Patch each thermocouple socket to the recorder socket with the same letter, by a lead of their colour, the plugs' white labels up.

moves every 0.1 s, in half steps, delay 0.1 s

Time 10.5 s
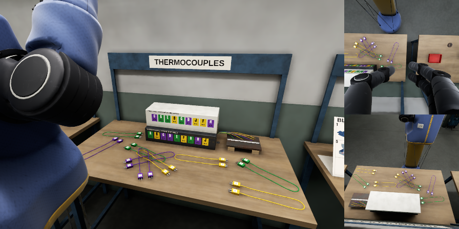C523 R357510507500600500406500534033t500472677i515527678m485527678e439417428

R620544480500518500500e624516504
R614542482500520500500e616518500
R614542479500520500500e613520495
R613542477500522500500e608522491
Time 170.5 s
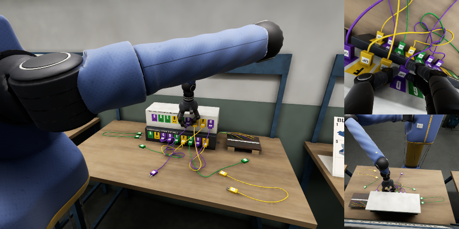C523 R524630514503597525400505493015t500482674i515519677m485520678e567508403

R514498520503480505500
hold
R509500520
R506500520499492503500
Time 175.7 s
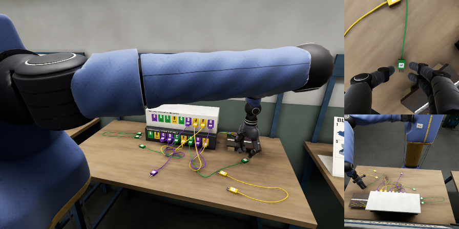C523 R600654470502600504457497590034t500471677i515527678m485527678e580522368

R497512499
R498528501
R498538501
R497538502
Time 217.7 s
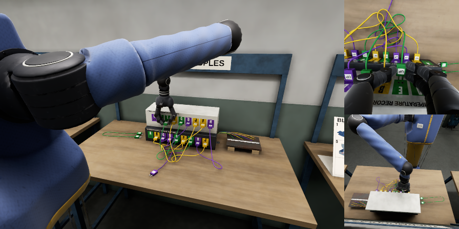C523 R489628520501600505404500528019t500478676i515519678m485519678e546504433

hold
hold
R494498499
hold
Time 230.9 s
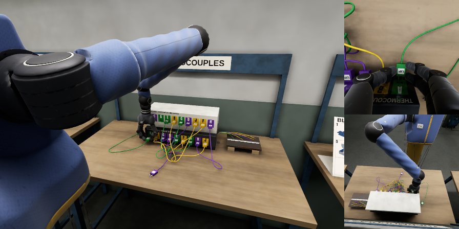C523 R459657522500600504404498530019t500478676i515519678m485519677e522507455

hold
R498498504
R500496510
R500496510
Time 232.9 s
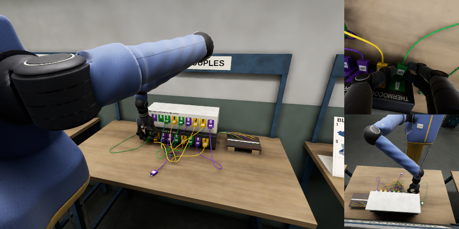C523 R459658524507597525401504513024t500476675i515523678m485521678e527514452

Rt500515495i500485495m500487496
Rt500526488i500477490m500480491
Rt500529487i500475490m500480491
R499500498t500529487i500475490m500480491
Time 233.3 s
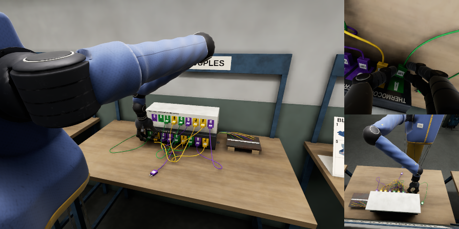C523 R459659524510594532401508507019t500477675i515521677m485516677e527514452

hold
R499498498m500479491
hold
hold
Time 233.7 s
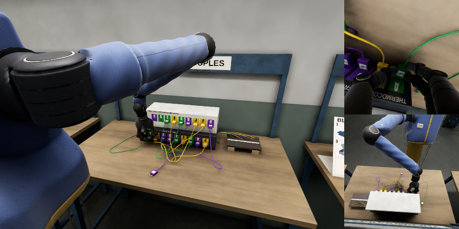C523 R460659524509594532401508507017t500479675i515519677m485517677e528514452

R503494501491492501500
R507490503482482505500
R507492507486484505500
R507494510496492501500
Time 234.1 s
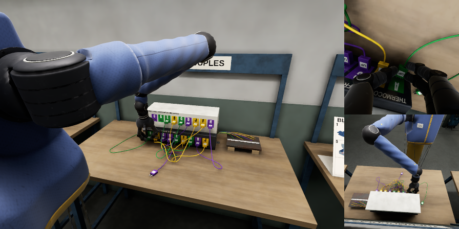C523 R460658524506596526400506500016t500479675i515518677m485517677e529513451

R505496514499496498500
R505496518500496500500
R505496521
R506496523
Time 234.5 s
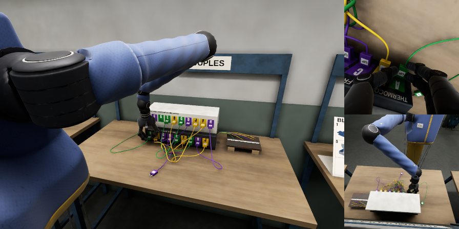C523 R461658525503597523400505494016t500480674i515519677m485518677e529513450

hold
hold
R500498507
R498498501t500519492i500483494m500484494
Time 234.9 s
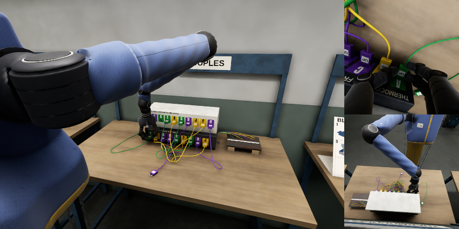C523 R461658526503597523400505494016t500480674i515519677m485518677e529513451

Rt500505498i500495498m500496498
R497496502t500496502i500504501m500505501
R497490502t500494502i500505501m500506501
R496482501t500491502i500507501m500508501
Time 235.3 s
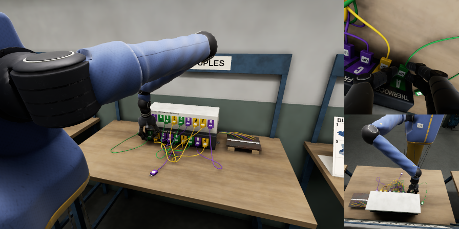C523 R461658526503597524400505494018t500480675i515520677m485520677e529513451

R494468495502504499500t500490502i500508501e501482497
R493452483500506500500t500491501i500506500e499472496
R488432469497514499500t500496501i500502500m500501500e505460489
R486412459496522501500t500501500i500499500e506448484
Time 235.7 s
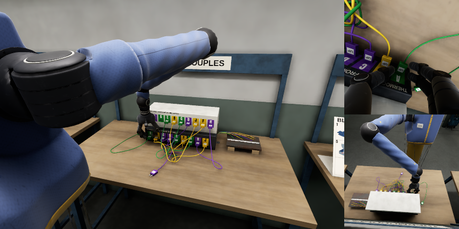C523 R460651524504597524400505498037t500469677i515529678m485527679e530506449

R481394452494528502500i500498500e505438482
R480388446492530503500e502432479
R478398437492532503500
R470424436491536504500
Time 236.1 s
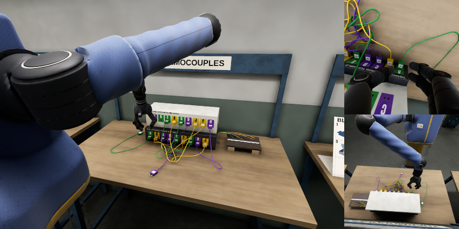C523 R458632515506598520401503515035t500470677i515528678m485527678e531495446

R438472463492538506500t500501500
R407518499492538506500e430524563
R389530536492538506500e405534580
R395518563493536505500e405534573
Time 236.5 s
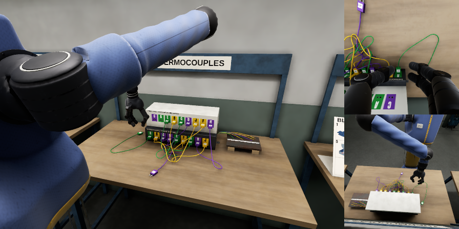C523 R446625507507599514408501540034t500471677i515527678m485527678e524493450

R431518587495536506500e427542556
R469526607496536508500e443550544
R505536616498536508500e458554534
R523542618500534507500
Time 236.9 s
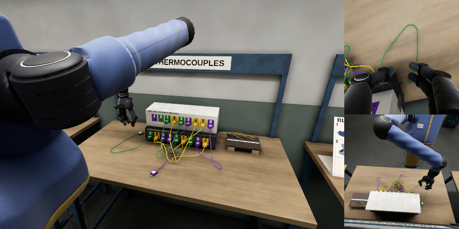C523 R431630525506600507422501563033t500472677i515527678m485527678e507500463

R531550615499530506500
R531558608499526506500
R526564587502522503500e463566523
R518566558504518502500e473560517
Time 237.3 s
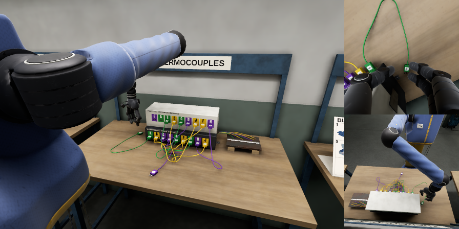C523 R437643551502600503440499580033t500472677i515527678m485527678e496516470

R513554530e481546511
R507538510503502501500
R503518501
hold
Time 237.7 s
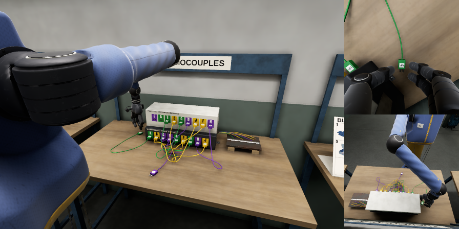C523 R439652557501600503445498584033t500472677i515527678m485527678e494521472

hold
hold
R498512501
R499530506500496500500
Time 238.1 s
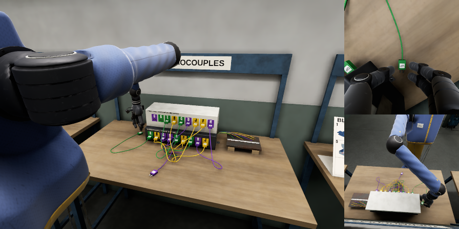C523 R439654557501600504445498583033t500472677i515527678m485527678e494522471

R499540506
R499538503502496499500
R499532498
R499522498t500505500i500495500m500495500
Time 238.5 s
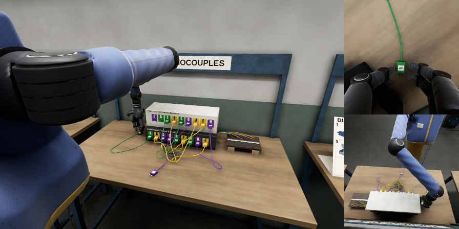C523 R440661558501600504443498582033t500472677i515527678m485527678e492528472

R497512499t500506500m500494500
R497508499t500506500i500495500m500494500
Rt500506500i500495500m500494500
R497504499t500506498i500496499m500495498
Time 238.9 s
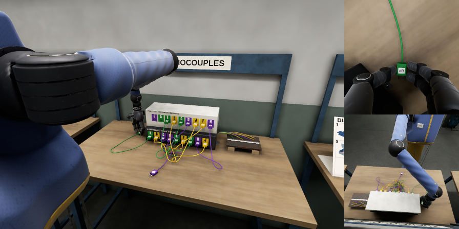C523 R440665558502600504443498582024t500476677i515523678m485522679e491530472

Rt500516493i500489495m500488495
Rt500525488i500482492m500482492
Rt500523490i500484494m500484493
Rt500524490i500483494m500482493
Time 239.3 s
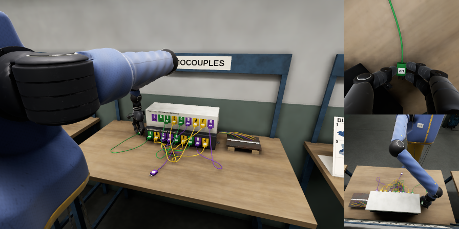C523 R440665558502600504443498582019t500479676i515520677m485520678e491530473

R496502498t500525489i500481493m500480493
Rt500526488m500480492
R496500498
R496488498
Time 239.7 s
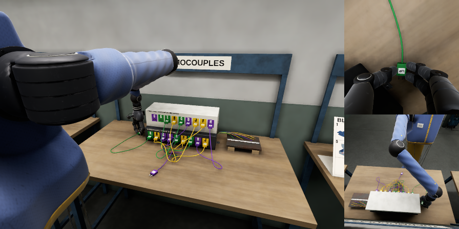C523 R440665558502600504443498582019t500479676i515520677m485520678e491530473

R496472498e499484503
R495442493500496500500e507462500
R492418481500490500500t500525489e517450493
R486406456500486500500e533436484
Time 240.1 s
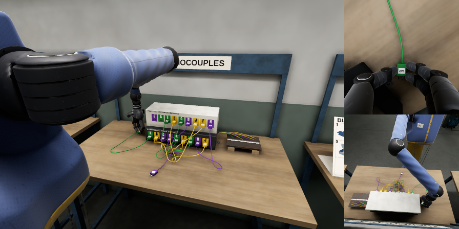C523 R440660558502600504442498581019t500479676i515520677m485520678e492526472

R480410429500482500500
R470434401500480500500
R467456389498478501500e549464473
R472474378497478499500e543472475
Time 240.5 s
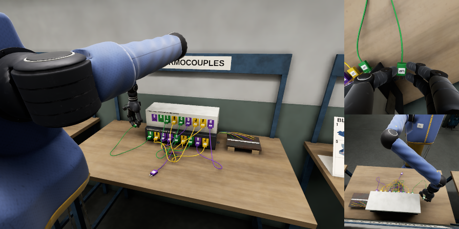C523 R436642545501600506432496573019t500479676i515520677m485520678e502512467

R484478379497478499500e550476470
R511472383497476499500e566476459
R541460394497474499500t500524489i500482493m500481492e576464448
R572448414498474501500e585458433
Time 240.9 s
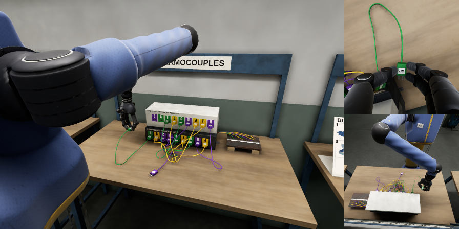C523 R433637520500600506421497561019t500479676i515520677m485520678e514505460

R591444435498476501500e588456424
R602440454497478499500
R606440468497478499500
R608442484497478499500
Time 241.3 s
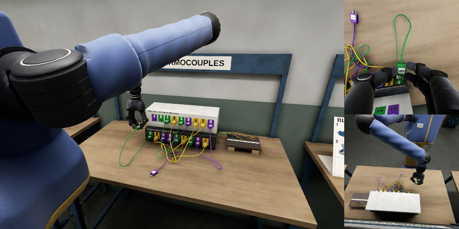C523 R451626505499600506411496546019t500479676i515520677m485520678e532495444

R608448501499478498500e558468428
R581478543499482498500e521486474
R554512582499484498500e488512518
R530542589499490498500e472532541
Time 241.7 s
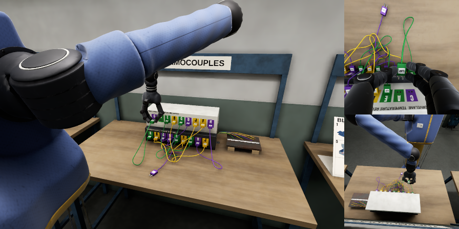C523 R472617507498600506405496532019t500479676i515520677m485520678e544489431

R520550574e472538541
R511540548502498499500e482532530
R508524529
R501510509
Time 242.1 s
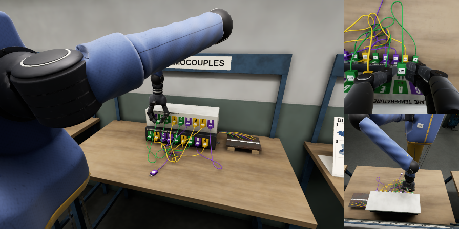C523 R478626522498600504404497527019t500479676i515520677m485520678e539495438

R497502502
hold
hold
R497498499
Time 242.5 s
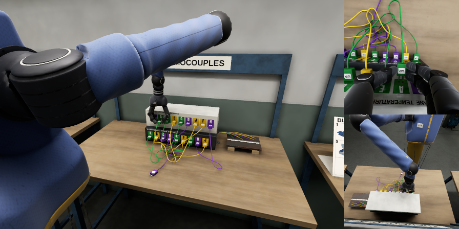C523 R478628524498600505404496527019t500479676i515520677m485520678e538496439

hold
hold
R498496501
R500498507
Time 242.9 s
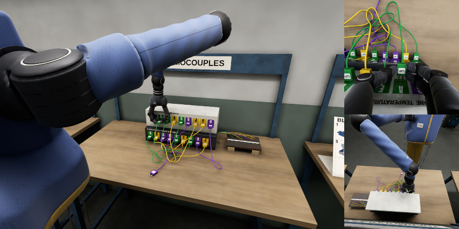C523 R478628524498600505404496527019t500479676i515520677m485520678e538496439

R500498510501500502500
R501498509
R503498508503498501500
R503498508503496498500
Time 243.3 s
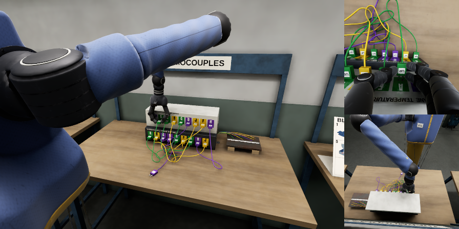C523 R479628526497600506404496527019t500479676i515521677m485520678e538497440

R504498509503496498500
R502498510t500518493i500485495m500485495
R499498506502498499500t500506498i500495498m500495498
R497498502503498498500t500499500i500501500m500501500
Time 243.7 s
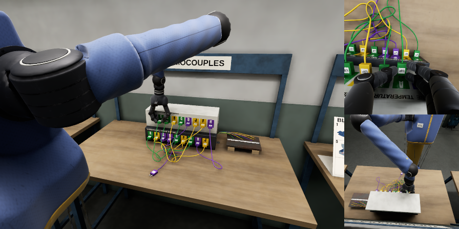C523 R479628527498600507403496525019t500479676i515521677m485520678e538497440

R496500498508496497500t500498500i500502500m500502500
R494502495513492494500
R492506491521486488500
R489508488527480483500e509496489
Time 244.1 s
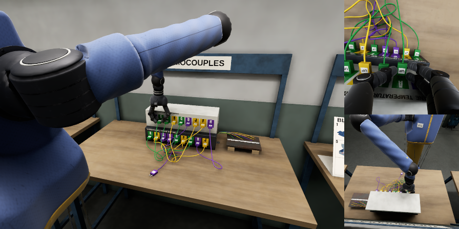C523 R479628527500599512402498522022t500478675i515524678m485522678e539497439

R491510487529480482500e511496488
R494510487524482486500t500497501i500500501m500496500
R496508491514490493500t500504499i500496499m500496499
R498504494505496497500t500516494i500486495m500487495
